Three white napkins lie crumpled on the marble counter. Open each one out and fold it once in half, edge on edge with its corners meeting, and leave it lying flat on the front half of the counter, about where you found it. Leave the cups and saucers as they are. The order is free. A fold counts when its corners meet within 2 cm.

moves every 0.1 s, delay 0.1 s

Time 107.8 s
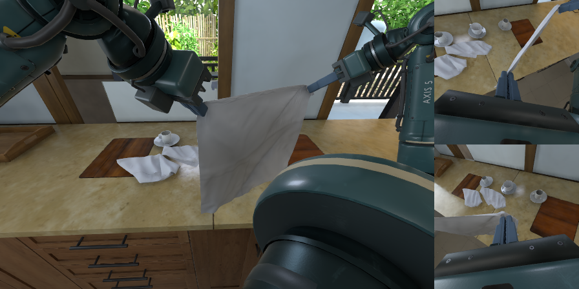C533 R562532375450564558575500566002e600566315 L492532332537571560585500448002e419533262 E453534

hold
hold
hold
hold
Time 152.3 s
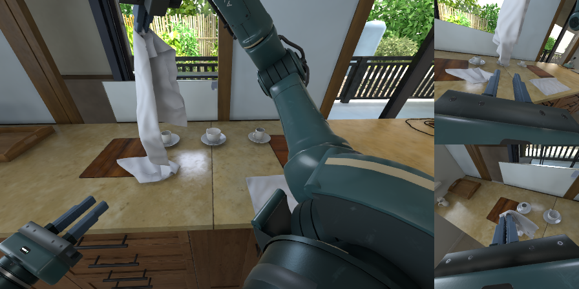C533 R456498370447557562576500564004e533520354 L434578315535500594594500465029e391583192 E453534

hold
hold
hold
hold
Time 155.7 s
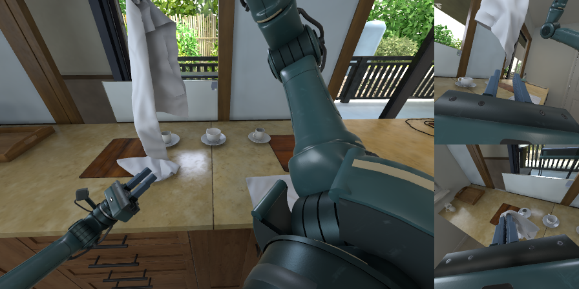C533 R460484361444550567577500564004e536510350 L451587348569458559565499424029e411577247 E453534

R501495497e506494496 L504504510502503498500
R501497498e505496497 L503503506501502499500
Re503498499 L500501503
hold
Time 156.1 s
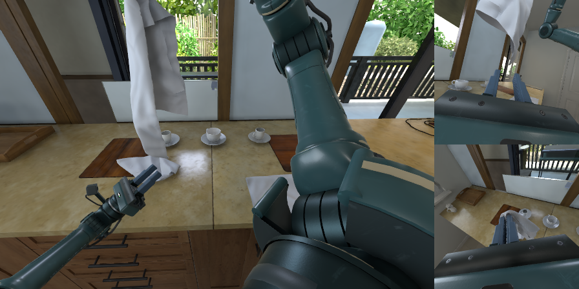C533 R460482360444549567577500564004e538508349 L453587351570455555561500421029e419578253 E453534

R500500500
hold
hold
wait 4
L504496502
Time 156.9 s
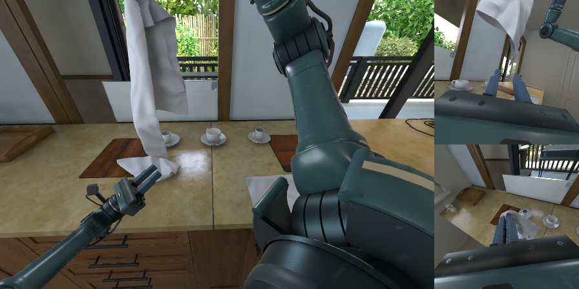C533 R460483360444549567577500564004e538508349 L453588351570455555562500421029e420579254 E453534

L509492504
L514488506
L516486508
L516487509
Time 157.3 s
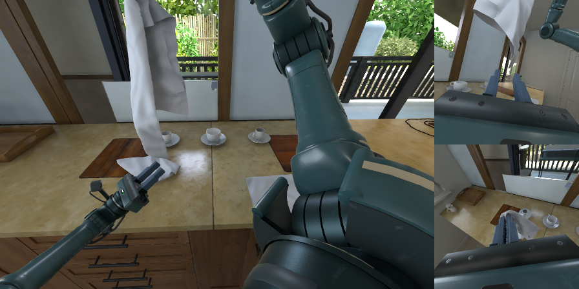C533 R460483360444549567577500564004e538508349 L456585353570455555562500421029e420577254 E453534

L514490509
L511493507
L507495505
L503498503
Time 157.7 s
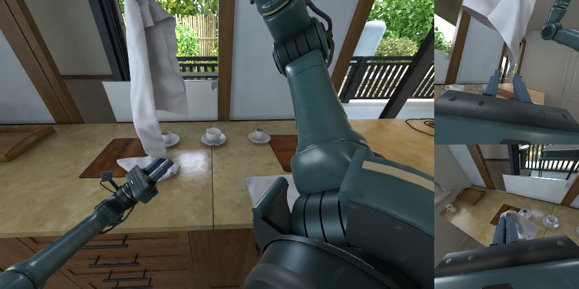C533 R460483360444549567577500564004e538508349 L463580356570455555562500421029e423575257 E453534

hold
hold
hold
L501500499500500500486
L501499499500500500471
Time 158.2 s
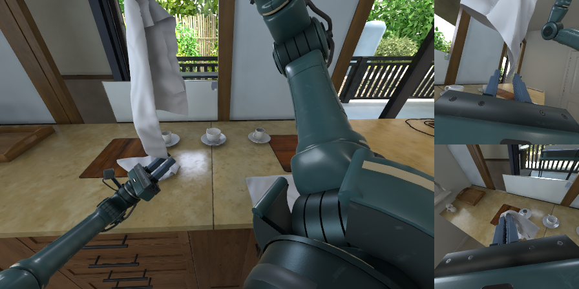C533 R460483360444549567577500564004e538508349 L463579357570455555562500421029e423575257 E453534

hold
L500499499
hold
hold
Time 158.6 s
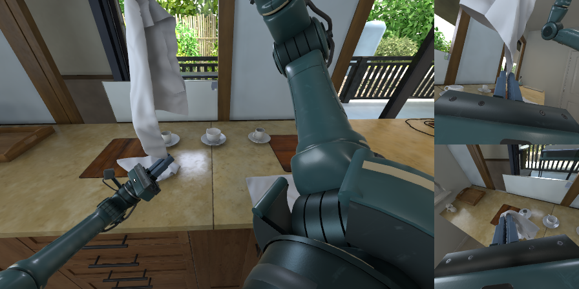C533 R460483360444549567577500564004e538508349 L463579357570455555562500421002e422575257 E453534

hold
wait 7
R501503501501500500500 L498497500499499501500
R503508503 L496494499498498502500
R505514505501501501500 L493490498495497504500
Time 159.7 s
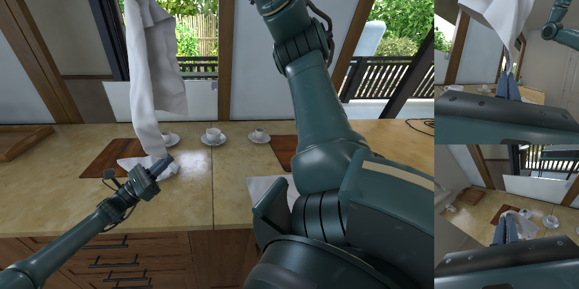C533 R460484360444548567577500564004e539509349 L463578357570456557563500422002e419574255 E453534

R508520507501502501500 L490486497493496506500
R510527509501503501500 L486481495491494508500
R511532511501503501500 L485478494489493510500
R512534512501503501500 L483476494488492511500
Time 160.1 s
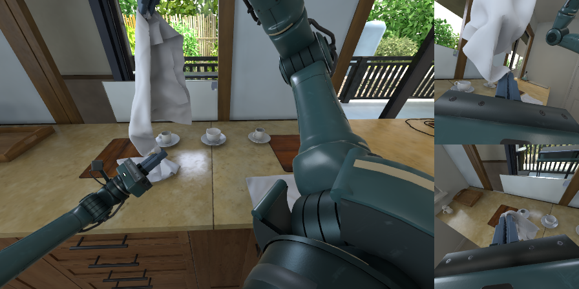C533 R463492363445547569578500562004e544514351 L459573355569468565568497426002e407567249 E453534

R514536513501504500500 L482476493488492511500
R514537513501504501500 L482476493487492511500
R513537512501503501500 L482476493487491511500
R513536512501503501500 L482477493487491511500
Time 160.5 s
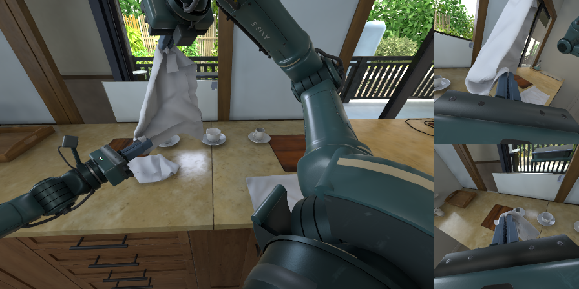C533 R469508369449545573582500558004e555525353 L451562352563492577577496436002e395549240 E453534

R513536512 L482477493487492511500
R511535511501500501500 L484477495488492510500
R509535511501497501500 L486478497489492509500
R506533509501493502500 L490479499490492507500
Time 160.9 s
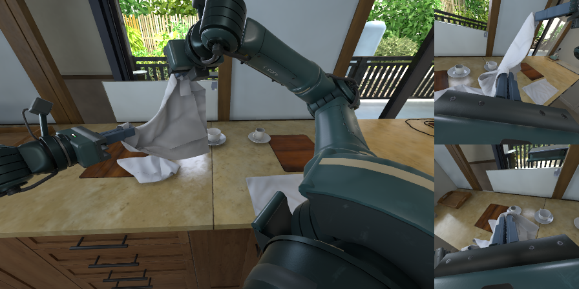C533 R474526374449542575583500556004e569536349 L442551349550520584586498449002e396516233 E453534

R503531507501489502500 L493480500490492506500
R501530505501485502500 L496481502491493504500
R500530504501483503500 L497480504492493503500
R499529504501481503500 L498481504492492503500
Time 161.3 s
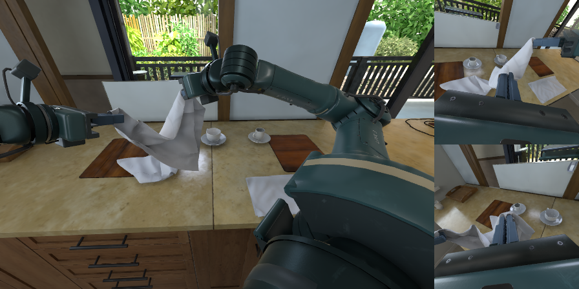C533 R475538377437540567573501568004e580541343 L439543349540533585591498458002e407499232 E453534

R499529503501481503500 L498482504492492503500
R499529502501481504500e518505482 L498482504492493503500
R499528502501481504500e512505487 L497481504493493502500e544481504
R499523502502483503500 L498484504494493502500e533488503
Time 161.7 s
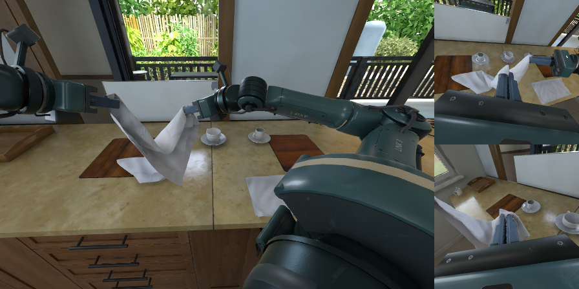C533 R475551379420536547552503586004e591544334 L438534351529545585595498469002e428484234 E453534

R499519501502486502500 L498487503495494502500e525492503
R500519501501487502500 L499488502495495501500e521495503
R500518501501487502500 L499487502495495501500e515497502
R500518501502487502500 L499487503495495502500e510499502
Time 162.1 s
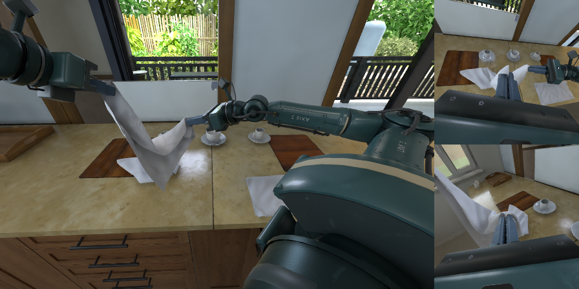C533 R476562380409531527530503595004e592545332 L437527352519554582598498479002e442480235 E453534

R500518500502487503510 L498487503495495501500e508500503
R502519500502486503500 L499485503495495501500e509501504
R505520501502486503519 L500482503495495502500e509502505
R508517501501489502500 L502481504495496502500e509502506
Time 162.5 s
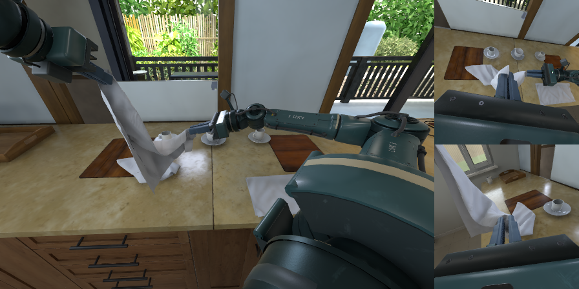C533 R476570381405528512513501599014e591547333 L437521353512560579599499485002e445480236 E453534

R510514500501492502508 L503480505497497501500e507503507
R513509498501495502500 L505480505499498500500e505503506
R517506496500497502500 L506479504e504503506
R520504490500499504500 L508478505e505503506
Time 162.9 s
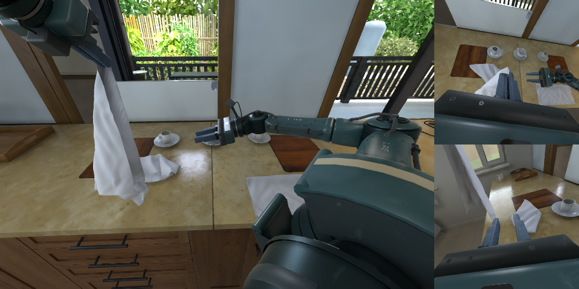C533 R481576381403525500500500600030e591548334 L438512355507564577600500490002e448481239 E453534

R522504483500500506500e518515476 L508479506502500500500e504504506
R524503475500500508500 L508478506504500499500
R524502470500500511500 L508478505504500499500
R521502469500500511500 L507481504504500500500
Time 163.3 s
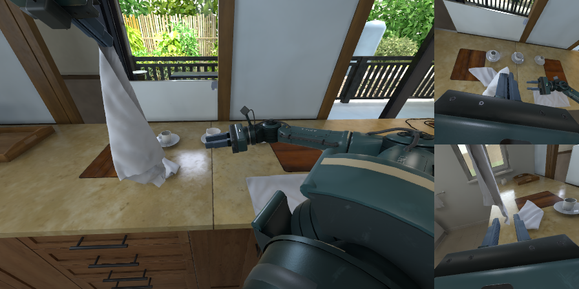C533 R492578372401515499499500600030e600556319 L442502358508561579600500490002e450483242 E453534

R518501472500499510500 L506485504503500500500
R513501479500499508500 L504489503503500500500
R508500486500500505500 L502493502
R504500493500500502500 L501496501
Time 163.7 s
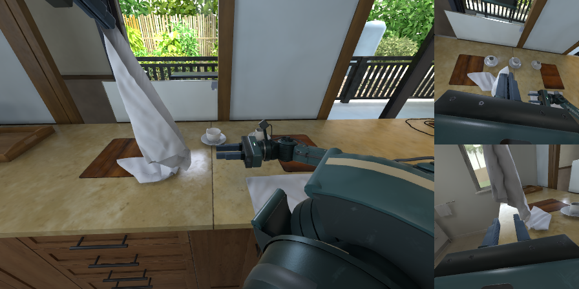C533 R498579362400502499499500600030e604561310 L444496359507558581600500490002e451483243 E453534

hold
R500501500
hold
R500500500
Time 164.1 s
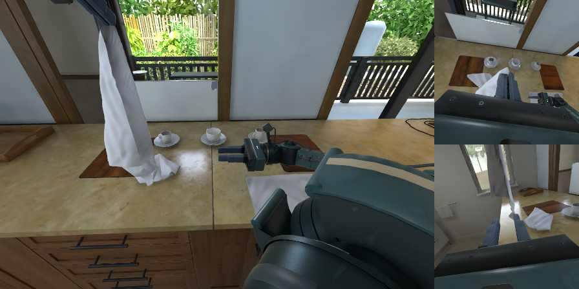C533 R499579360400500499499500600030e605562307 L444495359507558581600501490002e451483243 E453534

hold
hold
hold
hold
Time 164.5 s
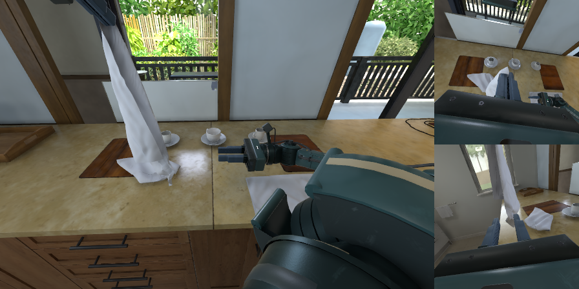C533 R499579360400500499499500600030e605562307 L444495359508558581600501490002e451483243 E453534

hold
hold
hold
hold
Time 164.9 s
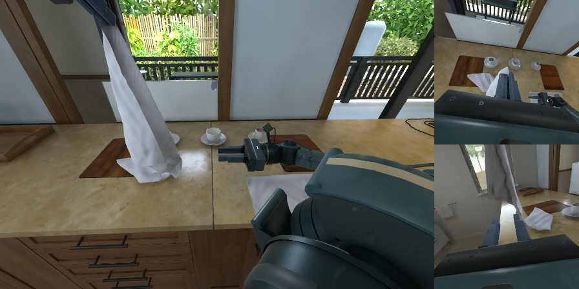C533 R499579360400500499499500600030e605562308 L444495359508558581600501490002e451483243 E453534

hold
hold
hold
hold
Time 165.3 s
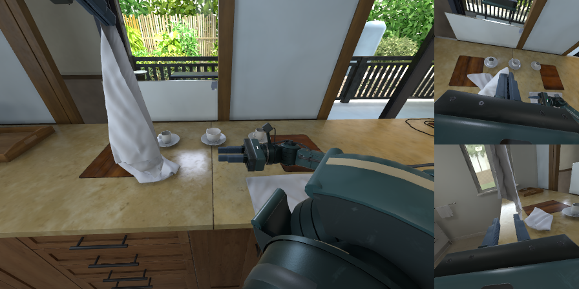C533 R499579360400500499499500600030e605562308 L444495359508557581600501490002e451483243 E453534

hold
hold
hold
hold
